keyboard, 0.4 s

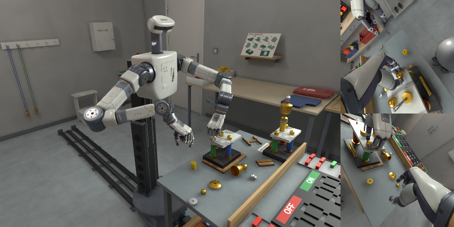R 52 573 966, 0 100 0, 96 0 -29, 32, tips 15 14 125, 15 79 126, 7 44 74, -10 40 66, -21 39 59. L 229 603 1095, 15 98 15, 69 -21 69, 18, tips 16 -29 124, 24 -63 125, 6 -62 126, -10 -40 62, -21 -40 56. Base. Camera 775, -1 38 92, 100 3 0

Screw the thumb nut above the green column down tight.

L> a1 w1 e46 x15 thumb -1 5 2 index 0 -1 0 middle 1 -1 0 ring 0 0 -3 little -1 -1 -3
